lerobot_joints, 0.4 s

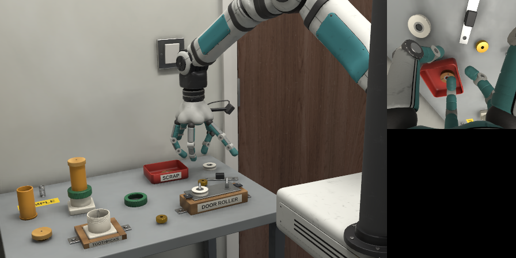R joints -15 42 79 0 58 -97, 672 168 74, 0 0 -100, -37 93 0, 47, tips 0 -32 147, 113 -36 129, 19 26 147, -19 25 146, -112 -37 130. Torso joints 666. Base. Camera -524 627 499, 90 -34 -27, -36 -93 -3
{"j1.pos": -15.4, "j2.pos": 42.5, "j3.pos": 79.3, "j4.pos": -0.1, "j5.pos": 58.0, "j6.pos": -96.6, "grip.pos": 30, "thumb_x.pos": 0.0, "thumb_y.pos": -31.5, "thumb_z.pos": 146.5, "index_x.pos": 112.6, "index_y.pos": -36.2, "index_z.pos": 129.3, "middle_x.pos": 18.7, "middle_y.pos": 25.6, "middle_z.pos": 147.1, "ring_x.pos": -18.5, "ring_y.pos": 25.3, "ring_z.pos": 146.2, "little_x.pos": -111.8, "little_y.pos": -36.5, "little_z.pos": 129.7, "t1.pos": 666.0, "forward.pos": 0.0, "left.pos": 0.0, "turn_left.pos": 0.0}

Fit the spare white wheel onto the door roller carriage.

{"j1.pos": -10.3, "j2.pos": 46.5, "j3.pos": 72.8, "j4.pos": 0.1, "j5.pos": 60.6, "j6.pos": -139.7, "grip.pos": 30, "thumb_x.pos": 0.0, "thumb_y.pos": -30.9, "thumb_z.pos": 146.5, "index_x.pos": 112.1, "index_y.pos": -36.1, "index_z.pos": 129.4, "middle_x.pos": 19.0, "middle_y.pos": 25.6, "middle_z.pos": 147.0, "ring_x.pos": -18.8, "ring_y.pos": 25.3, "ring_z.pos": 146.1, "little_x.pos": -112.1, "little_y.pos": -36.4, "little_z.pos": 129.6, "t1.pos": 665.9, "forward.pos": -0.1, "left.pos": 0.0, "turn_left.pos": 0.0}
